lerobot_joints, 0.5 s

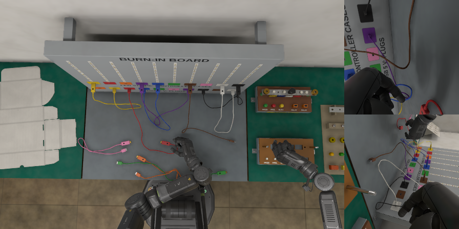R joints -30 65 19 102 123 -42 -136, 408 -425 163, 81 0 -59, 0 100 0, 16, tips 15 25 124, 15 69 125, 6 43 74, -10 40 66, -21 39 59. L joints 19 -2 -63 87 -45 -101 21, 395 41 49, 16 78 -60, -98 21 2, 16, tips 15 -25 124, 15 -69 125, 7 -44 75, -10 -40 66, -21 -39 59. Torso joints 383. Base. Camera 384 61 1275, 13 -1 -99, 1 -100 1
{"right_j1.pos": -30.1, "right_j2.pos": 65.4, "right_j3.pos": 19.0, "right_j4.pos": 101.9, "right_j5.pos": 122.9, "right_j6.pos": -42.5, "right_j7.pos": -136.2, "right_grip.pos": 17, "right_thumb_x.pos": 15.2, "right_thumb_y.pos": 25.1, "right_thumb_z.pos": 124.3, "right_index_x.pos": 15.1, "right_index_y.pos": 69.1, "right_index_z.pos": 125.3, "right_middle_x.pos": 6.2, "right_middle_y.pos": 43.5, "right_middle_z.pos": 74.2, "right_ring_x.pos": -10.0, "right_ring_y.pos": 40.0, "right_ring_z.pos": 65.7, "right_little_x.pos": -21.2, "right_little_y.pos": 39.5, "right_little_z.pos": 59.1, "left_j1.pos": 19.4, "left_j2.pos": -2.2, "left_j3.pos": -63.0, "left_j4.pos": 87.2, "left_j5.pos": -44.9, "left_j6.pos": -101.4, "left_j7.pos": 21.2, "left_grip.pos": 17, "left_thumb_x.pos": 15.2, "left_thumb_y.pos": -24.8, "left_thumb_z.pos": 124.1, "left_index_x.pos": 15.0, "left_index_y.pos": -68.6, "left_index_z.pos": 125.4, "left_middle_x.pos": 6.5, "left_middle_y.pos": -43.9, "left_middle_z.pos": 74.7, "left_ring_x.pos": -9.7, "left_ring_y.pos": -39.8, "left_ring_z.pos": 66.5, "left_little_x.pos": -20.8, "left_little_y.pos": -38.7, "left_little_z.pos": 59.4, "t1.pos": 383.2, "forward.pos": 0.0, "left.pos": 0.0, "turn_left.pos": 0.0}

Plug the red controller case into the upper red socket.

{"right_j1.pos": -30.0, "right_j2.pos": 65.3, "right_j3.pos": 18.9, "right_j4.pos": 101.7, "right_j5.pos": 123.0, "right_j6.pos": -42.6, "right_j7.pos": -136.3, "right_grip.pos": 17, "right_thumb_x.pos": 15.1, "right_thumb_y.pos": 24.7, "right_thumb_z.pos": 124.3, "right_index_x.pos": 14.6, "right_index_y.pos": 69.4, "right_index_z.pos": 125.0, "right_middle_x.pos": 6.0, "right_middle_y.pos": 43.4, "right_middle_z.pos": 73.8, "right_ring_x.pos": -10.1, "right_ring_y.pos": 40.0, "right_ring_z.pos": 65.6, "right_little_x.pos": -21.5, "right_little_y.pos": 39.5, "right_little_z.pos": 58.4, "left_j1.pos": 18.2, "left_j2.pos": 0.4, "left_j3.pos": -61.8, "left_j4.pos": 86.1, "left_j5.pos": -46.0, "left_j6.pos": -99.4, "left_j7.pos": 23.6, "left_grip.pos": 17, "left_thumb_x.pos": 15.3, "left_thumb_y.pos": -24.6, "left_thumb_z.pos": 124.1, "left_index_x.pos": 15.1, "left_index_y.pos": -68.8, "left_index_z.pos": 125.1, "left_middle_x.pos": 6.4, "left_middle_y.pos": -44.2, "left_middle_z.pos": 74.3, "left_ring_x.pos": -9.8, "left_ring_y.pos": -40.0, "left_ring_z.pos": 66.7, "left_little_x.pos": -21.4, "left_little_y.pos": -38.5, "left_little_z.pos": 59.7, "t1.pos": 383.4, "forward.pos": 0.0, "left.pos": 0.0, "turn_left.pos": 0.0}
